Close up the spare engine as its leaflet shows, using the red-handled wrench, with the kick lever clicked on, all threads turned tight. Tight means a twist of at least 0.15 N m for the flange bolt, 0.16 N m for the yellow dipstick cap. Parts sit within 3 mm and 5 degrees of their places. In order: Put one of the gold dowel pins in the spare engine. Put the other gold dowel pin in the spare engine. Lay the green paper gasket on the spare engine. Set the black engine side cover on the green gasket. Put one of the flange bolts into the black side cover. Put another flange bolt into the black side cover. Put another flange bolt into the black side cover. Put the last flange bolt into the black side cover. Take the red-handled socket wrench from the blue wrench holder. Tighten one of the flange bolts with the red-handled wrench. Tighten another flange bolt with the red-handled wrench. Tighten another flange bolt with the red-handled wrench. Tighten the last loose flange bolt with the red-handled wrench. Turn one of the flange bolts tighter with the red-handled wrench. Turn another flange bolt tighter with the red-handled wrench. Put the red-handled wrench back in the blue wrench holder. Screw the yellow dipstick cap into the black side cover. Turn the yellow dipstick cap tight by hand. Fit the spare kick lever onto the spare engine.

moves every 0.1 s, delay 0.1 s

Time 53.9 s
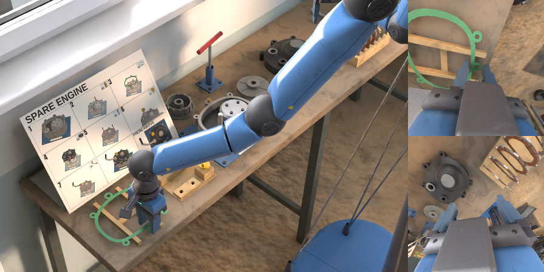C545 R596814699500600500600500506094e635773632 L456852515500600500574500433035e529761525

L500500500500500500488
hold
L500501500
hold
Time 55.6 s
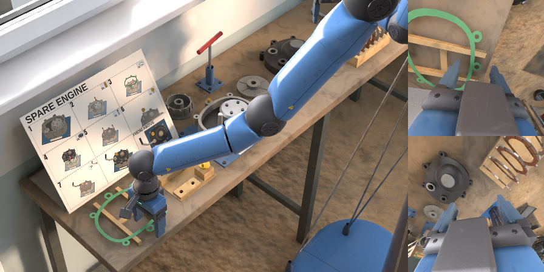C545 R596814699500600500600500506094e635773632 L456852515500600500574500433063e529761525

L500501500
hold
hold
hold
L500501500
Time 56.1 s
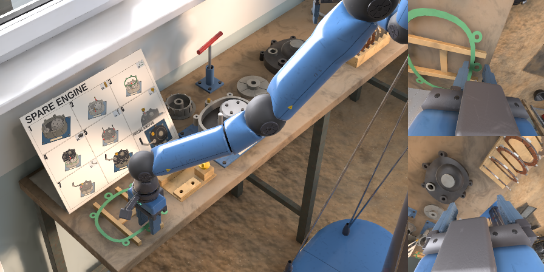C545 R596814699500600500600500506094e635773632 L456853515500600500574500433035e529761525

L500503500
L500503500
hold
hold
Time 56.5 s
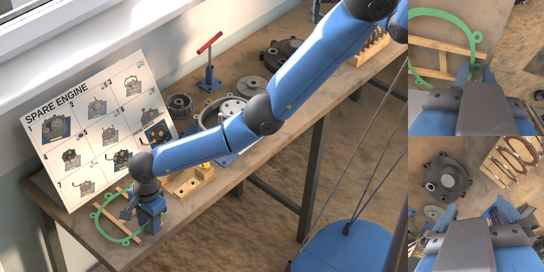C545 R596814699500600500600500506094e635773632 L456854515500600500574500433035e528761525

L500500500500500500495
hold
hold
hold
hold
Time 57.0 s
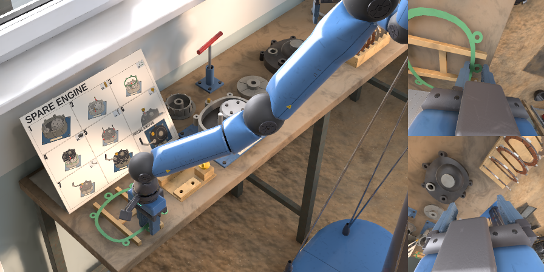C545 R596814699500600500600500506094e635773632 L456854515500600500574500433030e528760525

hold
L501499500
L501498500
L500496500
L500495500
L500496500
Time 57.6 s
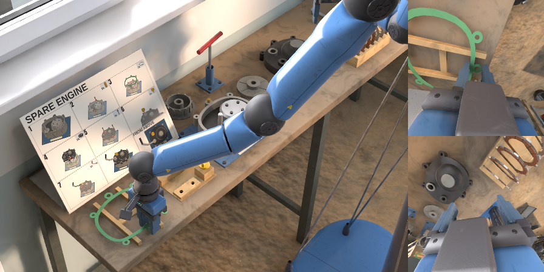C545 R596814699500600500600500506094e635773632 L456853515500600500574500433030e528761525

L500496500
L500497500
hold
hold
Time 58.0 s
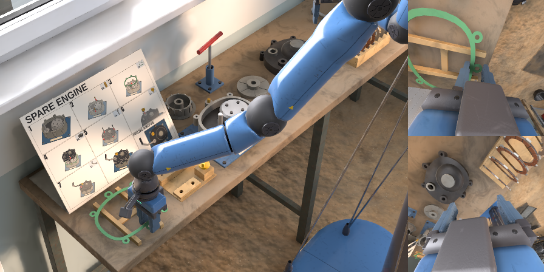C545 R596814699500600500600500506094e635773632 L457852515500600500574500433030e529762525

hold
L500498500
hold
L500498500
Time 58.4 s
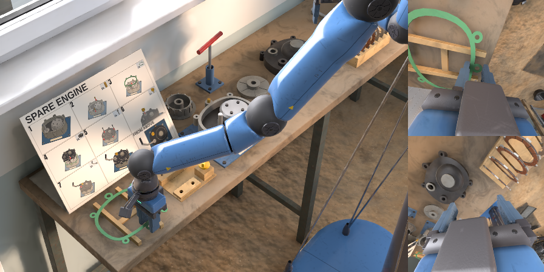C545 R596814699500600500600500506094e635773632 L456851515500600500574500433030e530762525

L501498500
L501497500
L500497500
L500498499
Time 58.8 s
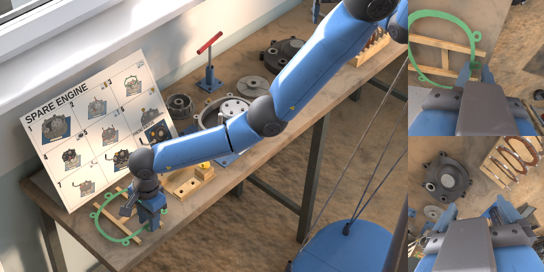C545 R596814699500600500600500506094e635773632 L456850515500600500574500433030e530762525

L500498500
hold
hold
hold
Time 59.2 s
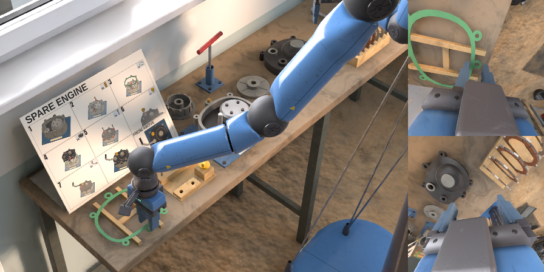C545 R596814699500600500600500506094e635773632 L456849515500600500574500433030e530762525

L500501500500500500505
L500503500
L500504500
L500505500
L500505500
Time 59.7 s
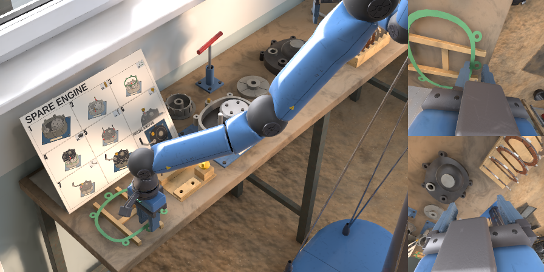C545 R596814699500600500600500506094e635773632 L456851515500600500574500433030e530762525

L500505500
L500505500
L500505500
L500504500
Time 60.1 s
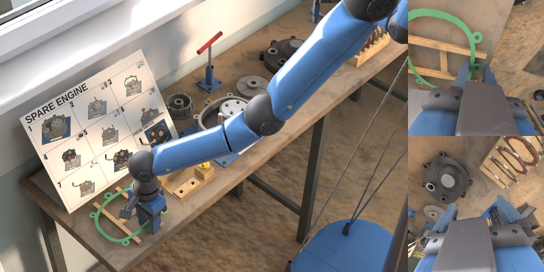C545 R596814699500600500600500506094e635773632 L456853515500600500574500433035e528761525

L500502500
hold
L500500500
L500500500500500500495
hold
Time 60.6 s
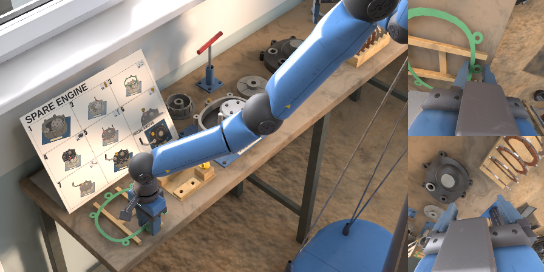C545 R596814699500600500600500506094e635773632 L456855515500600500574500433035e527760525

hold
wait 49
L500499500
L500498500
L501496500
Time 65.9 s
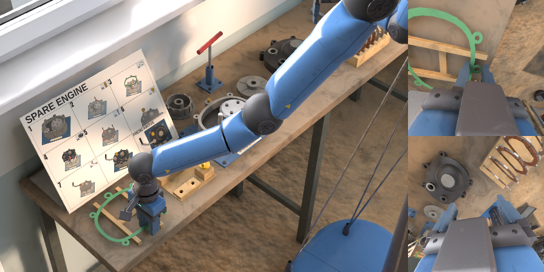C545 R596814699500600500600500506094e635773632 L456854515500600500574500433030e527760525

L501495500
L500495499
L500496500
hold
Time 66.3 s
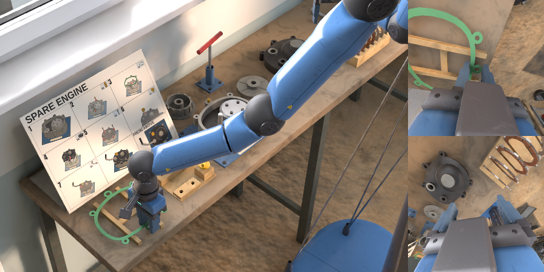C545 R596814699500600500600500506094e635773632 L456853515500600500574500433030e528761525

L501499500
hold
hold
L500496500
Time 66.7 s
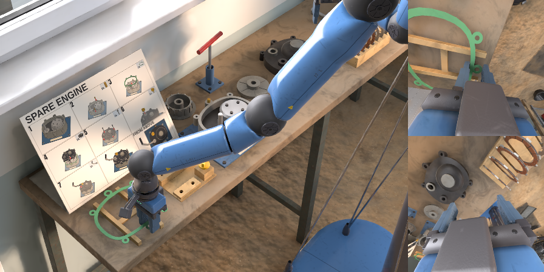C545 R596814699500600500600500506094e635773632 L456852515500600500574500433030e529761525

L500490501
L505480507
L512471514500501500500
L519471521
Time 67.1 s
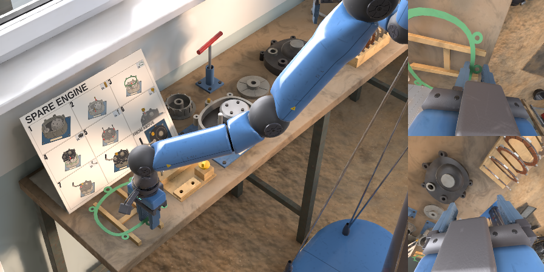C545 R596814699500600500600500506094e635773632 L457847517500600500574500433030e533764526

L524475527
L526479530
L527482532
L527485532
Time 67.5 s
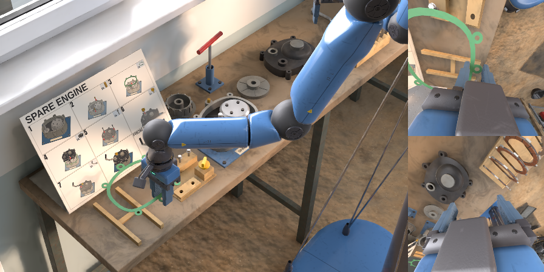C545 R596814699500600500600500506094e635773632 L467836528500600500574500433030e546770531

L528487532501501499500
L528488533
L528488534500501500500
L529489534
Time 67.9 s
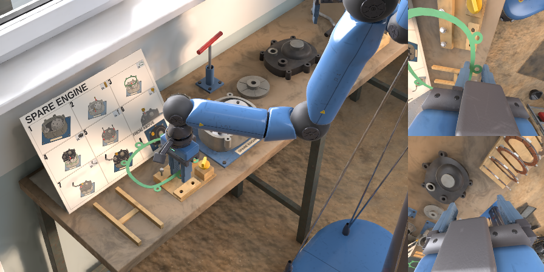C545 R596814699500600500600500506094e635773632 L479829542500600500573500432030e558773534

L529490533
L528491533
L528491533
L528492533501501499500
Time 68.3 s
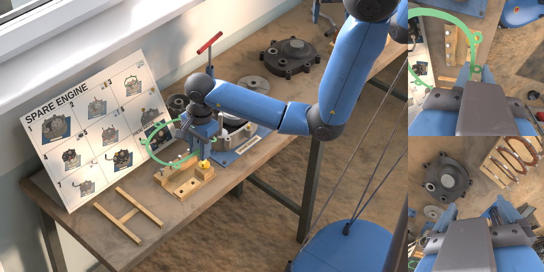C545 R596814699500600500600500506094e635773632 L491825558500600499573500431030e567775535

L528492533
L528492533
L528493533
L528494534500501500500
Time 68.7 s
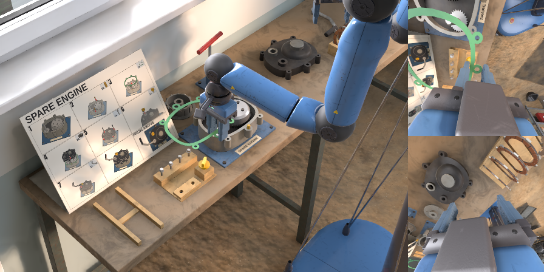C545 R596814699500600500600500506094e635773632 L504821572500600500572500431030e573775534

L528495534
L529497534
L528499534
L525506531
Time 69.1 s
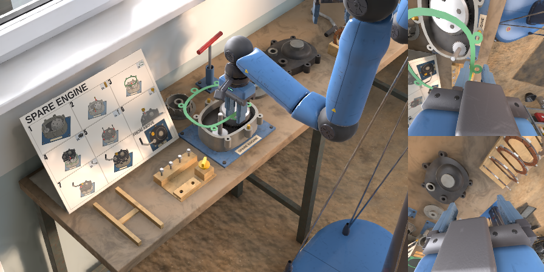C545 R596814699500600500600500506094e635773632 L516819588500600499572500430030e574775535

L521514526
L512524515
L503530504
L500529499
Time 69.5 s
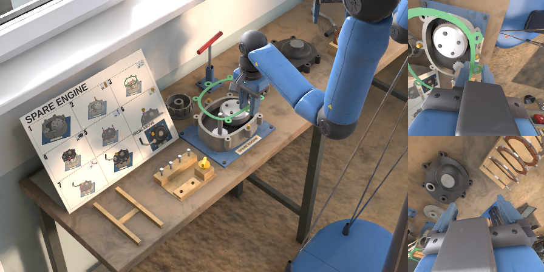C545 R596814699500600500600500506094e635773632 L525825599500600499572500430030e574775536

L499524499501501500500
L499513500
hold
hold
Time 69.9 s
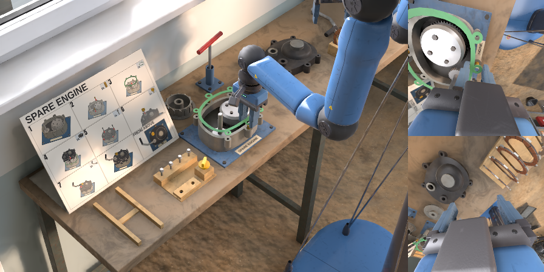C545 R596814699500600500600500506094e635773632 L525835598500600500571500430030e574775536

L501500500
hold
L500501500
L500503501
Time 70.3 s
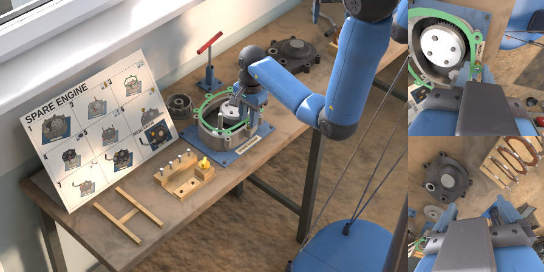C545 R596814699500600500600500506094e635773632 L525835599500600500571500430030e574775535

L500506501
L500507500
L500507500
L500507500
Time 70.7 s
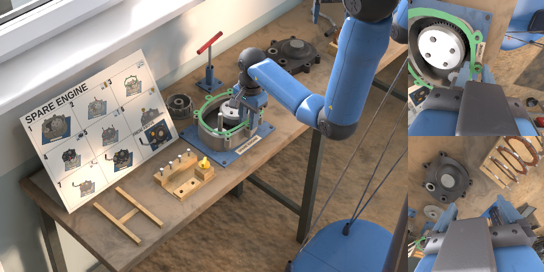C545 R596814699500600500600500506094e635773632 L525838599500600500571500430030e574775536

L500505500
hold
L500501500
hold
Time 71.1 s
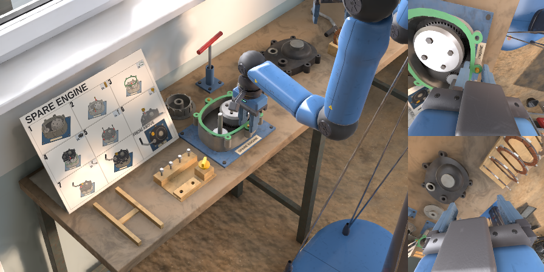C545 R596814699500600500600500506094e635773632 L525840599500600500571500430030e574775536

hold
L500499500500500500508
hold
hold
hold
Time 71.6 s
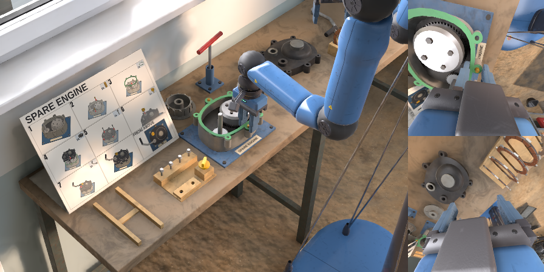C545 R596814699500600500600500506094e635773632 L525840599500600500571500430037e574775536

hold
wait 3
R490506503500494500492 L500490500
R479514507500487500476 L499480498500498500500
R469522511500480500500 L494475489500492500500
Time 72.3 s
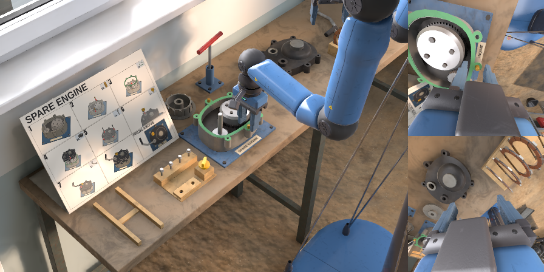C545 R593816700500600500599500513094e635773633 L525837599500600500571500430038e574775536

R462529514501475500480 L487474478500486500500
R461534514501473501500 L480478467500482500500
R465536512500474501500 L474482460500480499500
R477531507501479500500 L469484460500479500500
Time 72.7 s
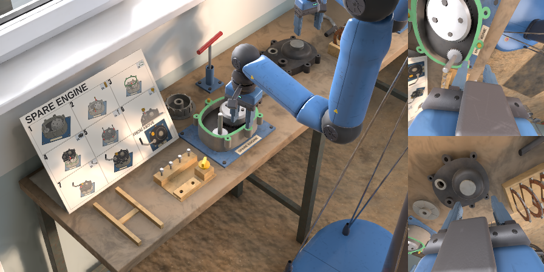C545 R577830706500600500587500549068e626770641 L518827587500600500585500448038e576775533

R488522503501486500500 L465485462499478500500
R496512501500493501500 L461485465499478500500
L458485469499479500500
L459486473499480500500
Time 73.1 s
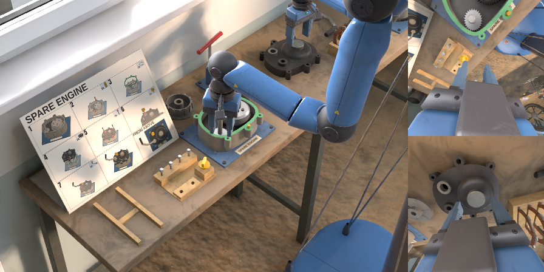C545 R572838707500600500577500564068e621767645 L502820571500600501598500479038e573775534

L462488478499482500500
L468490483499486501500
L477492488500490501500
L488496493500494500500
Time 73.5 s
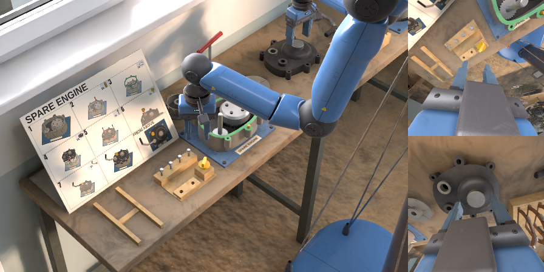C545 R572838707500600500577500564068e622767645 L487815562500600500600500503038e562774537

hold
hold
hold
R500507501
